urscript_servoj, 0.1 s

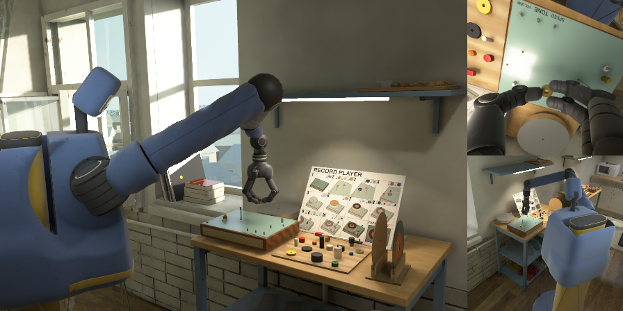R joints 119 12 -113 97 -70 25 42, 752 57 149, 1 -1 -100, -67 74 -1, 8, tips 0 -16 159, 15 16 161, -15 13 159. Torso joints 602. Base. Camera -71 -1486 623, 41 90 -15, 91 -42 -3
servoj([2.0808, 0.2128, -1.9792, 1.6982, -1.2267, 0.4450, 0.7264])
rq_move(242)
set_thumb([0.000, -0.016, 0.159])
set_index([0.015, 0.016, 0.161])
set_middle([-0.015, 0.013, 0.159])
set_torso([0.602])
set_base([0.000, 0.000, 0.0000])

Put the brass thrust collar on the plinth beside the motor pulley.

servoj([2.0735, 0.1555, -1.9386, 1.7237, -1.2105, 0.4432, 0.7808])
rq_move(255)
set_thumb([0.000, -0.012, 0.157])
set_index([0.015, 0.008, 0.157])
set_middle([-0.015, 0.014, 0.160])
set_base([0.000, 0.000, 0.0002])
